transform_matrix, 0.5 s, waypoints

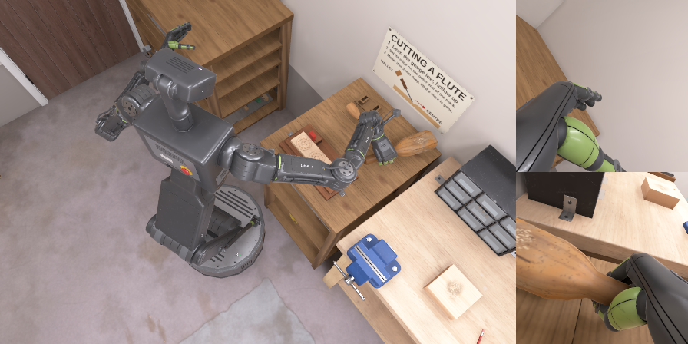R 494 -604 897, 27 -18 -95, -55 -83 0, 0, tips 16 45 120, 21 51 125, 5 43 121, -12 44 119, -27 56 109. L 458 342 1097, 71 -71 5, -70 -71 -10, 96, tips 15 12 123, 21 -106 124, 4 -106 125, -13 -107 122, -28 -104 102. Base. Camera -367 -550 2278, 34 24 -91, 53 -84 -2
right matrix: 0.789 -0.552 0.270 0.494 -0.521 -0.834 -0.184 -0.604 0.327 0.004 -0.945 0.897; gripper: 0.000; thumb: 0.016 0.045 0.120; index: 0.021 0.051 0.125; middle: 0.005 0.043 0.121; ring: -0.012 0.044 0.119; little: -0.027 0.056 0.109
left matrix: -0.108 -0.700 0.706 0.458 -0.037 -0.707 -0.707 0.342 0.993 -0.102 0.050 1.097; gripper: 0.096; thumb: 0.015 0.012 0.123; index: 0.021 -0.106 0.124; middle: 0.004 -0.106 0.125; ring: -0.013 -0.107 0.122; little: -0.028 -0.104 0.102
base: 0.000 0.000 0.000

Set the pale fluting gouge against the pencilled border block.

right matrix: 0.691 -0.542 0.479 0.482 -0.445 -0.841 -0.309 -0.599 0.570 0.000 -0.821 0.972; thumb: 0.020 0.078 0.100; index: 0.017 0.020 0.106; middle: 0.005 0.036 0.117; ring: -0.011 0.043 0.119; little: -0.027 0.054 0.109
left matrix: -0.109 -0.700 0.706 0.458 -0.036 -0.707 -0.706 0.342 0.993 -0.102 0.052 1.097
